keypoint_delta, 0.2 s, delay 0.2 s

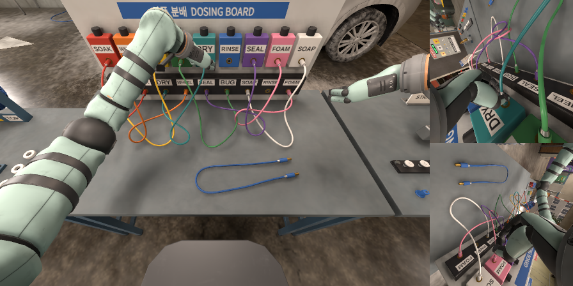R 309 252 339, 1 60 80, -95 27 -19, 0, tips 15 31 90, 15 47 91, 6 37 62. L -41 287 538, 0 60 80, -94 -27 20, 5, tips 15 -36 103, 15 -54 92, 3 -54 106. Base. Head 0 45. Camera 1328, 0 81 59, 100 0 0

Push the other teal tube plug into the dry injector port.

R500500501500501499500501499t500500499i500500500m500500500 L496503513504501500494498502t501472483i501505499m501511495 B500500500
